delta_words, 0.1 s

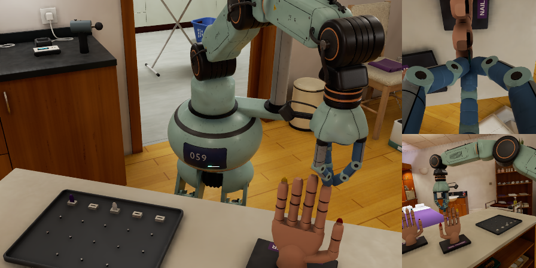R 242 425 622, 5 100 0, 81 -4 58, 0, tips 0 -7 147, 7 5 147, -6 3 147. Base. Camera 684, 1 48 88, 100 -1 0

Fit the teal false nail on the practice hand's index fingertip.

R right 0 open 1t500498500i502501500m498501500 B500500500
